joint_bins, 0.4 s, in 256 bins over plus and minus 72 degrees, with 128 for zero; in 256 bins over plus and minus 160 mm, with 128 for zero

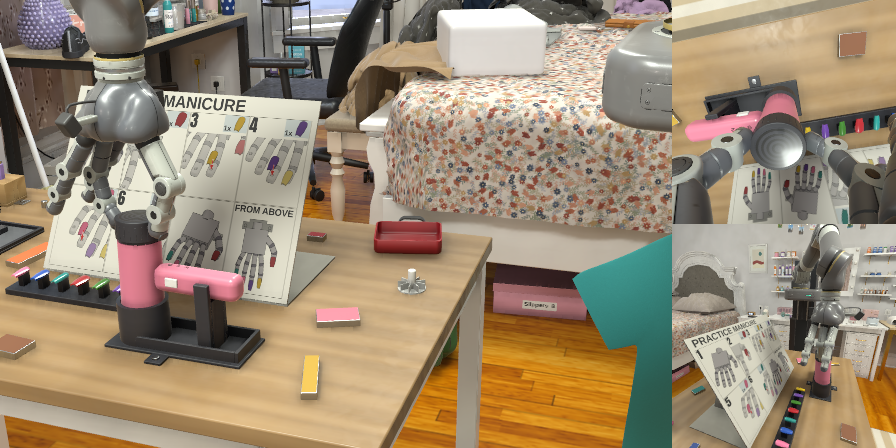R joints -33 64 -18 62 2 66 4, 691 297 172, 1 2 -100, 99 -14 1, 51, tips 0 -44 176, 30 111 168, 0 30 178, -30 111 168. Torso joints 883. Base. Camera -9 1156 558, 41 -84 -35, -90 -43 -2

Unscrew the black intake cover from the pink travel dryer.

136 127 143 127 112 126 59 61 128 128 128 128 122 131 128 128 128 128 123 131 129 128 128 128
